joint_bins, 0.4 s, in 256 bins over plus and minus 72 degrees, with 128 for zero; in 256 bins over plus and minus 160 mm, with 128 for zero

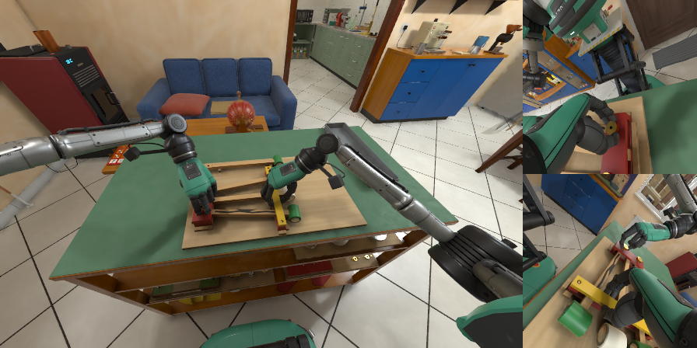R joints 42 42 -36 103 85 -80 -52, 454 -114 53, 0 5 -100, -1 100 5, 18, tips 15 32 123, 23 64 125, 6 64 126, -10 43 56, -22 42 51. L joints 97 32 -104 78 130 -90 -113, 451 111 66, -4 -1 -100, 89 46 -4, 19, tips 14 -30 124, 24 -62 125, 6 -65 125, -10 -40 64, -21 -39 58. Torso joints 231. Base. Head -8 37. Camera 147 -13 484, 70 -11 -71, -14 -99 2

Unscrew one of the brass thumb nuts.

128 128 128 128 128 128 128 8 128 128 128 128 128 128 128 128 128 128 128 128 128 128 128 131 159 124 164 122 184 196 10 128 128 128 128 128 128 128 128 128 128 128 125 128 128 126 129 128 128 128 128 128
